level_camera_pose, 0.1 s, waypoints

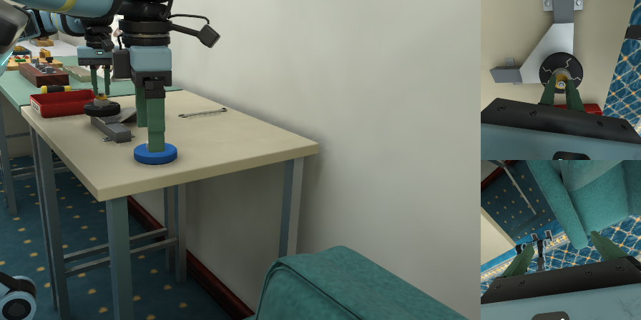R -123 194 635, 0 100 0, 32 0 -95, 110. L -379 279 1279, -1 100 0, -94 -1 -33, 20. Base. Camera 380, 1 35 94, 100 -3 0
R469548409500600500532500405110 L405570570499600500406499467020 B500500500

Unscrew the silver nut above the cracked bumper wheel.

L405570570500600500405500468022
